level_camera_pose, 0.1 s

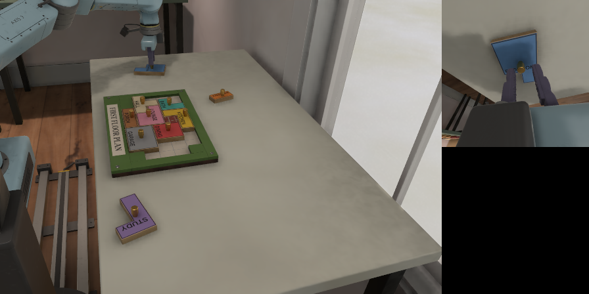R -221 489 1249, 0 100 0, 4 0 -100, 26. Base. Camera 537, 2 57 82, 100 -4 0
R445622562500600500504500400026 B500500500

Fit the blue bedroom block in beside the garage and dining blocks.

R445626562500600500504500400000
